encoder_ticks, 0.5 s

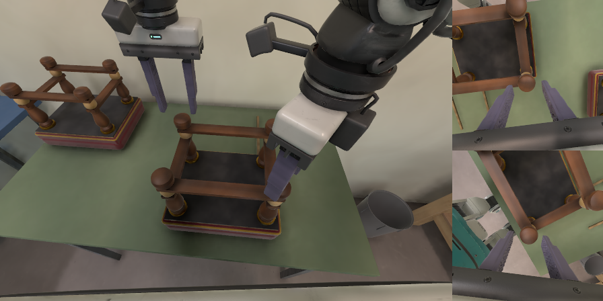R joints 109 37 -83 127 -66 93 -135, 298 -103 264, -2 4 -100, 72 -69 -5, 58. L joints 119 22 -107 86 -64 87 53, 484 97 272, 1 2 -100, 10 100 2, 58. Torso joints 377. Base. Camera 145 -2 539, 62 -2 -79, -3 -100 0
3283,2471,1105,3493,1298,3104,518,58,3397,2300,829,3025,1317,3043,2656,58,377,0,0,2048

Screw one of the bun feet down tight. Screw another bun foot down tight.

3229,2451,1083,3524,1218,3100,280,58,3447,2283,750,3023,1380,2993,3174,58,378,0,0,2048
